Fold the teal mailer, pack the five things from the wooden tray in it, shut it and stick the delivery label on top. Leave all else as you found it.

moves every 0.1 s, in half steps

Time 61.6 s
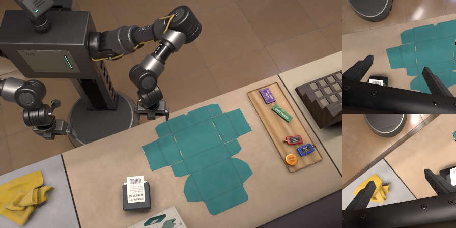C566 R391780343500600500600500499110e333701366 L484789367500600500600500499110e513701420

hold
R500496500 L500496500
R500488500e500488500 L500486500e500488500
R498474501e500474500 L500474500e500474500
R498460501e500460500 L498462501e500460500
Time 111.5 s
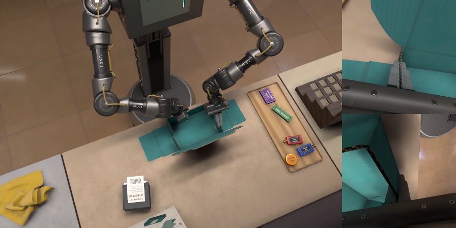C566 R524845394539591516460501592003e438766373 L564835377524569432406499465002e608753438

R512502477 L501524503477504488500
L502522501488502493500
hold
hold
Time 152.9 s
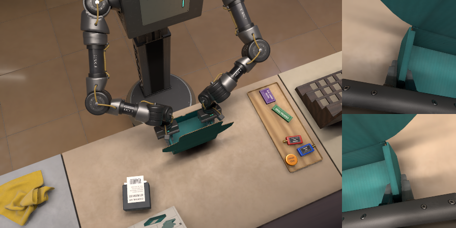C566 R503848357517591462407502464011e429771377 L555848378516591463408500462010e595762434

R502536496
hold
hold
hold
R500536496488496504500
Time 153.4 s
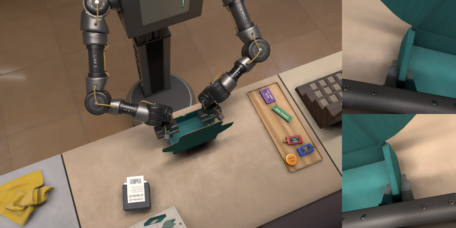C566 R503848357517591462407502464011e429771377 L555848378516591463408500462010e595762434

R498536495486496507500
R496534494485496509500
R496532494485498509500
R497532492486498507500 L500528494
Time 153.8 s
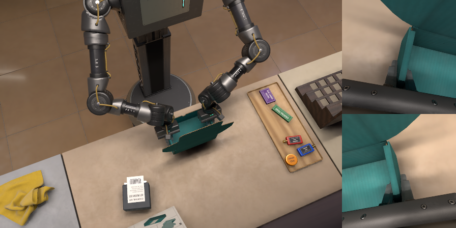C566 R502848357513591461407497462010e431771377 L555848378516591463408500462010e595762434

hold
hold
R500522494488500497500 L500520494
R502512494490500494500 L500510494
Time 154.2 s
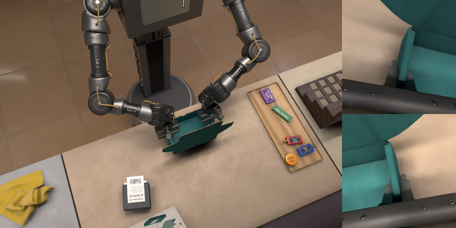C566 R502848357513591461408496462011e432771377 L555848378516591463408500461010e595762434

R504502495491500490500 L500500494
R504494495491500490500 L500492494
R503494497 L500494496
hold
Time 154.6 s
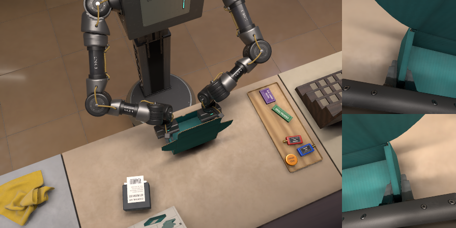C566 R503846357517589459407500462010e429771376 L555846378517589459408500462010e596762434

hold
hold
hold
R502484501499500497490 L501482498500500500490
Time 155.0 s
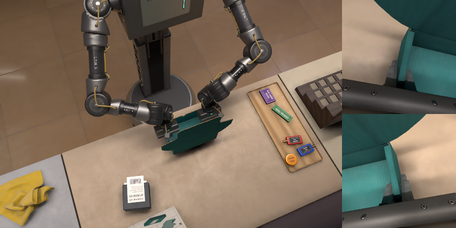C566 R503846357517589458407500462010e428771376 L555846378517589458408500462010e596762434

R503468499 L501466498
R501470498 L499470497
hold
R501498503
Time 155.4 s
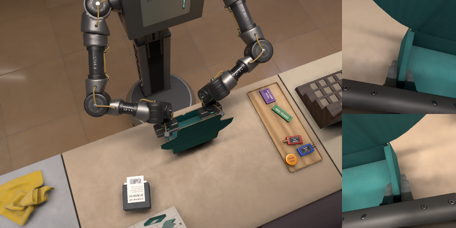C566 R503842356517589458407500462009e428770376 L555841378517589458408500462010e597760434

R502500501500500500500 L500500500
hold
hold
hold
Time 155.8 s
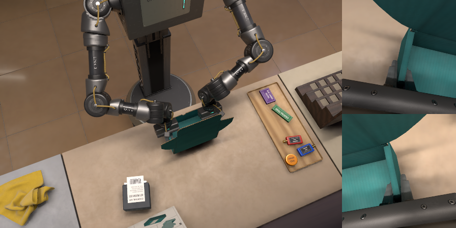C566 R503842356517589458407500462009e428769375 L555841378517589458408500462009e597760434

B501500500
B508500497
B521500492
R503504497 B536500487
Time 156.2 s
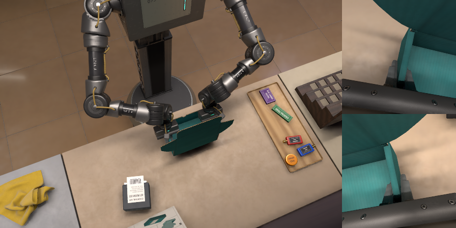C566 R503841352517589457407500464009e429769372 L555841372517589457407500463009e598760429

B547499483
B554499480
B555499480
B553499481
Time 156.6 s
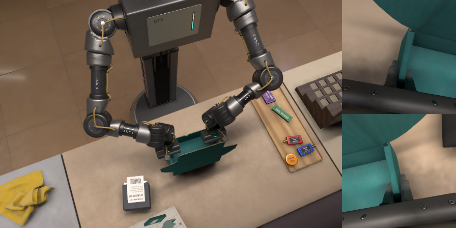C566 R503842327514589457405500469009e430770355 L557842345514589457405500469009e602760402

B547499483
B535499488
B521500493
hold
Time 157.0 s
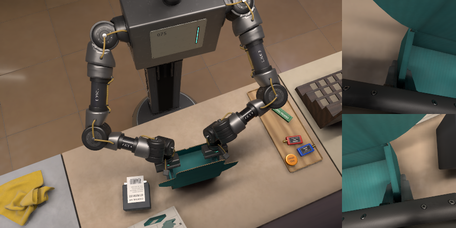C566 R503843314513589457404500472009e431770343 L557842330513590457404500472009e604760382

hold
hold
hold
hold
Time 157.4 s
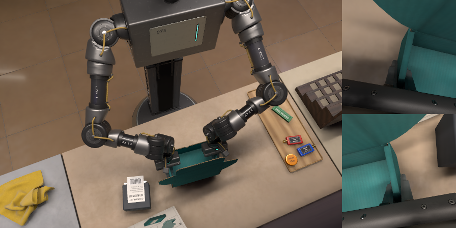C566 R503841316513589456404500472009e431770343 L557841332513589456404500472009e604760383

hold
hold
hold
R504500537 L501502538
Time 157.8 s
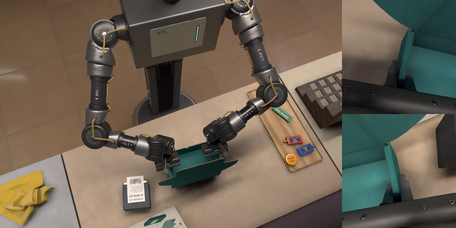C566 R503842316513589456404500472009e431770342 L557841332513589457404500472009e604760383

R508504567 L507506569
R511508584500498500500 L510510588
R513506585e528522512 L510508588499500502500
R512506581e537506500 L508508581e517516522
